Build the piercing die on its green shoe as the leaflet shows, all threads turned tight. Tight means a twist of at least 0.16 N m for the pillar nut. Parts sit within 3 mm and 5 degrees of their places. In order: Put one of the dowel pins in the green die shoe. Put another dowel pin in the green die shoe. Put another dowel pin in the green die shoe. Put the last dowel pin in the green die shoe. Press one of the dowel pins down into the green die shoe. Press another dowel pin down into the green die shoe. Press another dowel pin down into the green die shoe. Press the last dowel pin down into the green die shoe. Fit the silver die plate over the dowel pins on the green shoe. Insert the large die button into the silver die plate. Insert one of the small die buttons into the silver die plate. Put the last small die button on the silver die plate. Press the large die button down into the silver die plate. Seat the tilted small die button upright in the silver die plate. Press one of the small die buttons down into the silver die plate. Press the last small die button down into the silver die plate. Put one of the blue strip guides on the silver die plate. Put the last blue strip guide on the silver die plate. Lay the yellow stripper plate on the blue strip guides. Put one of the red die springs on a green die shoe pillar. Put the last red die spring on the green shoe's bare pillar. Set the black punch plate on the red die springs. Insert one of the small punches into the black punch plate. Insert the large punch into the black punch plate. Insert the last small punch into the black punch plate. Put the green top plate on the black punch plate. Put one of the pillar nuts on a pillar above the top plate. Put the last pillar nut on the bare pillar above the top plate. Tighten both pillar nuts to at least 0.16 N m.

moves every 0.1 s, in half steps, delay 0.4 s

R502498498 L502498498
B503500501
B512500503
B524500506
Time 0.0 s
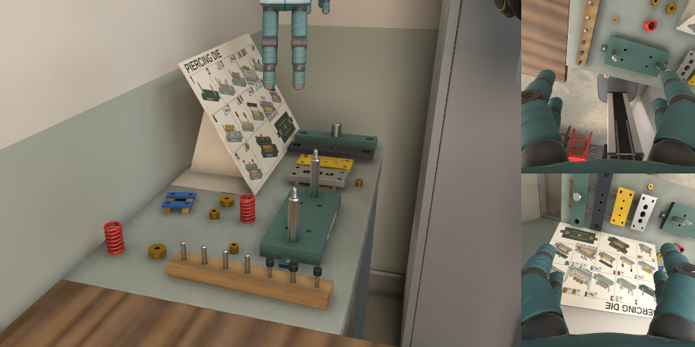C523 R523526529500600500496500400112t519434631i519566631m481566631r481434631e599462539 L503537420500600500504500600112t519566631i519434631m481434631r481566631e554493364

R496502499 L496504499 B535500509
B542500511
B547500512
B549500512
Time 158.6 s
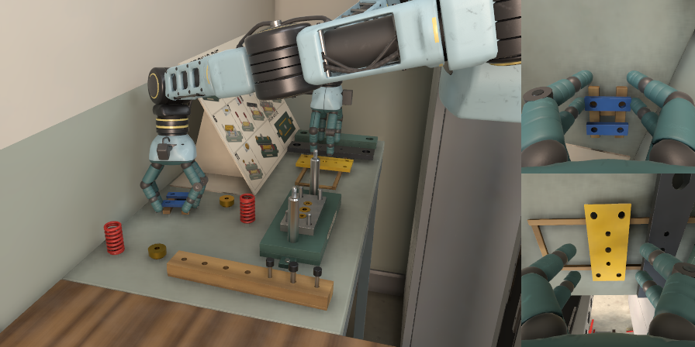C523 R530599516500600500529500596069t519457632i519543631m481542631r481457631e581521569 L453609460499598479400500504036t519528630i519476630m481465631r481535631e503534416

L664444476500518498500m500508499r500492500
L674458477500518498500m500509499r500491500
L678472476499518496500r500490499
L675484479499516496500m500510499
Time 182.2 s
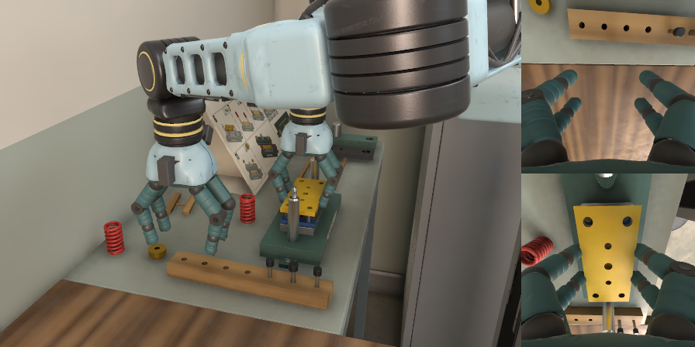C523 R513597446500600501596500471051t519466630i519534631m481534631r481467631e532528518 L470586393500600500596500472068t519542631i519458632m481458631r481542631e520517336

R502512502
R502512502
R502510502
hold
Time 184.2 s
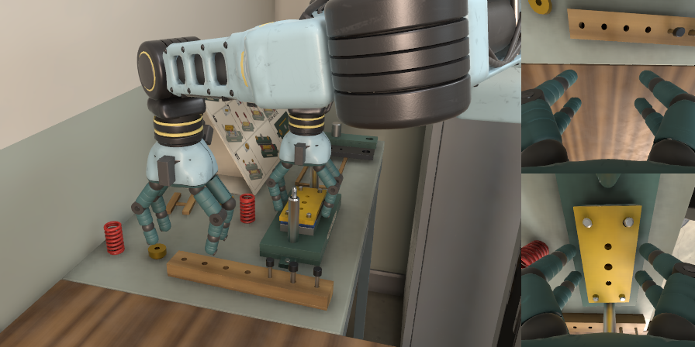C523 R513602446500600500596500471068t519458631i519542631m481542631r481458631e533531518 L470586393500600500596500472068t519542631i519458632m481458631r481542631e520517337

R406432531
R379468539500498500500
R383506539
R410536530
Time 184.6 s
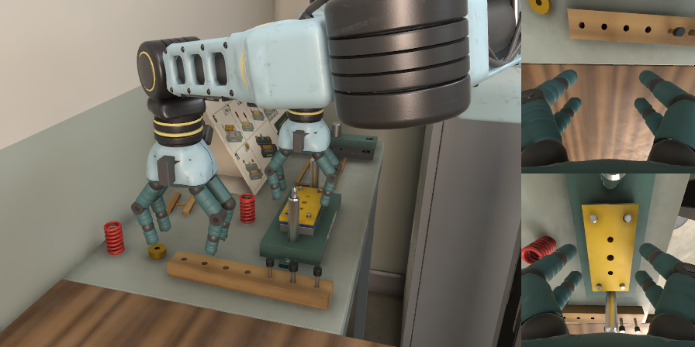C523 R513596446500600500596500471068t519458631i519542631m481542631r481458631e532528519 L470586393500600500596500472068t519542631i519458632m481458631r481542631e520517337

R447544521
R477534510
R493518505
hold
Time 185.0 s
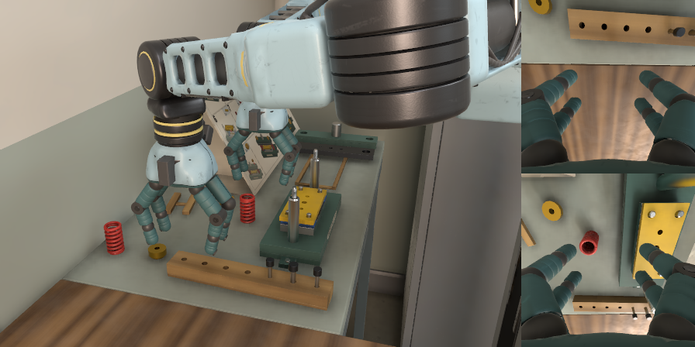C523 R495589451501600500596499472068t519458631i519542631m481542631r481458631e532524518 L470586393500600500596500472068t519542631i519458632m481458631r481542631e520517337

hold
hold
R502502502t500504501i500497500m500497500r500503500
R502504502t500513501i500488500m500488500r500512500
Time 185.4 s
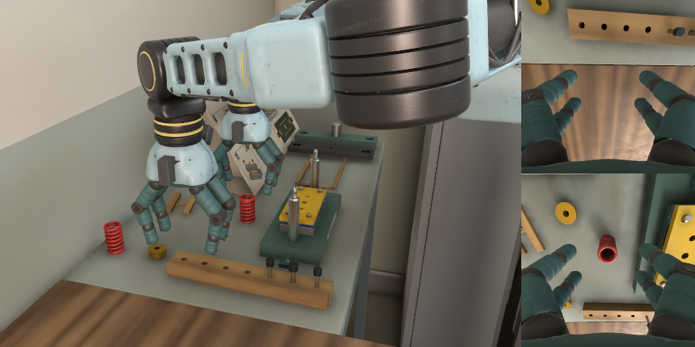C523 R488595454501600500596499472068t519458631i519542631m481542631r481458631e531527515 L470586393500600500596500472068t519542631i519458632m481458631r481542631e520517336

R502506502t500512500
R502508500t500512500i500488500m500488500r500512500
R504508499t500506500i500489500m500489500r500510500
R504508499t500505500i500495500m500495500r500505500
R502508502t500501500
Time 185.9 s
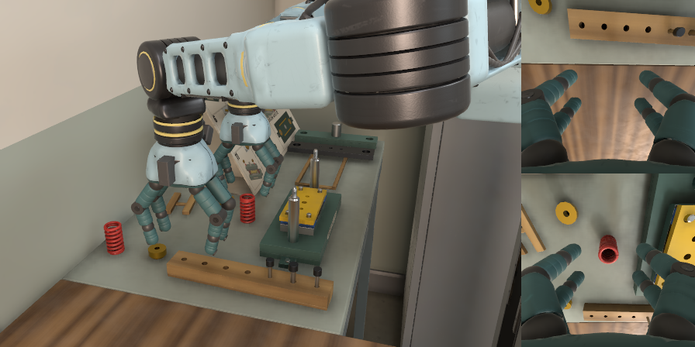C523 R488596454500600500596500472054t519466632i519536631m481536631r481464631e531527515 L470586393500600500596500472068t519542631i519458632m481458631r481542631e520517336

R502508502t500511497i500486496m500486496r500514496
R502510502t500502499i500498499m500498499r500502499
R502512502500500502500t500510497i500485495m500485495r500515495
R502522502t500497501i500504501m500504501r500496501
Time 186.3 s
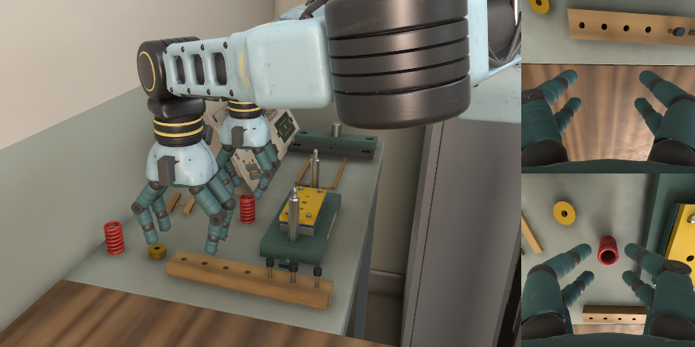C523 R488597453500600500596500472035t519475631i519526631m481526631r481474631e531528515 L470586393500600500596500472068t519542631i519458632m481458631r481542631e520517336

R502530502m500505502r500495502
R502526502
hold
hold
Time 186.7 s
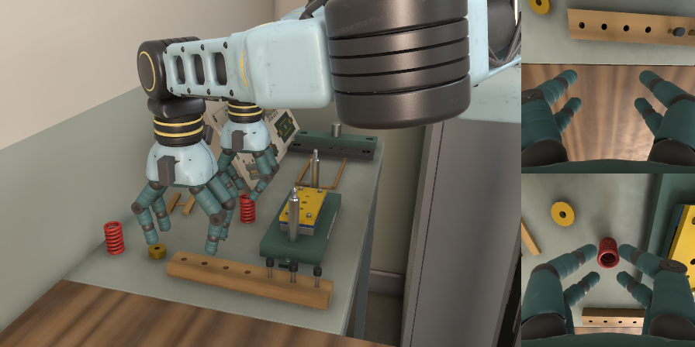C523 R488599453500600500596500472017t519482629i519516629m481516629r481484629e532529515 L470586393500600500596500472068t519542631i519458632m481458631r481542631e520517336

hold
hold
hold
hold
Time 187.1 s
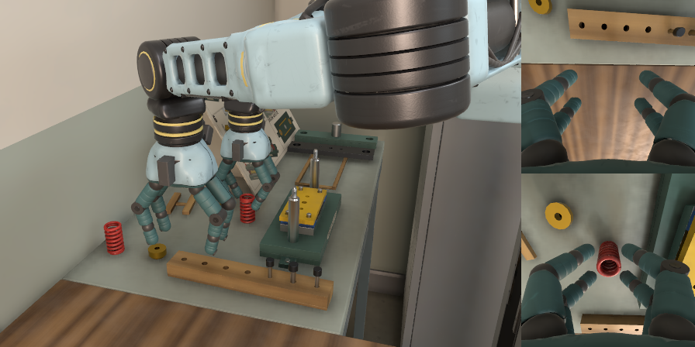C523 R488603453500600500596500472029t519478631i519523631m481522631r481477631e532531514 L470586393500600500596500472068t519542631i519458632m481458631r481542631e520517336

R504498501
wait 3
Rt500504501i500496501m500495500r500505500
hold
Rt500505500i500496500m500495500r500505500
Rt500506500i500494500m500495500r500505500
Rt500506500i500494500m500495500r500505500
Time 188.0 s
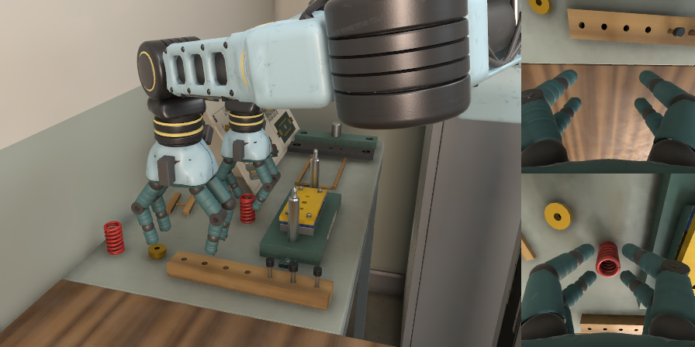C523 R488603453500600500596500472029t519478631i519523631m481523631r481477631e532531514 L470586393500600500596500472068t519542631i519458632m481458631r481542631e520517336

Rt500506500i500495500m500495500r500505500
Rt500506500i500494500m500495500r500505500
Rt500506500i500494500m500495500r500505500
Rt500506500i500494500m500495500r500505500
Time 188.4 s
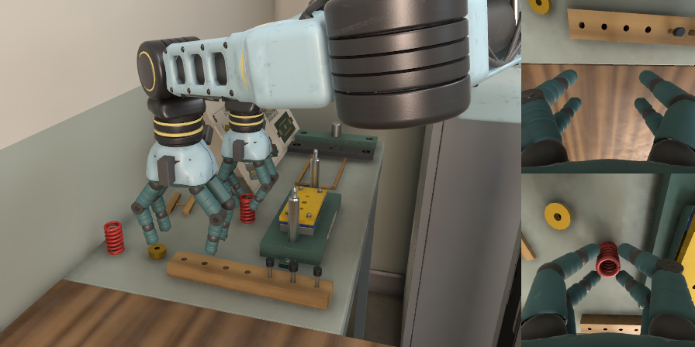C523 R488603453500600500596500472017t519484631i519517631m481516631r481484631e532531514 L470586393500600500596500472068t519542631i519458632m481458631r481542631e520517336

Rt500505500i500494500m500495500r500505500
Ri500494500m500494500r500506500
Rt500505498i500494498m500494498r500505498
Rt500510495i500487494m500487494r500512494
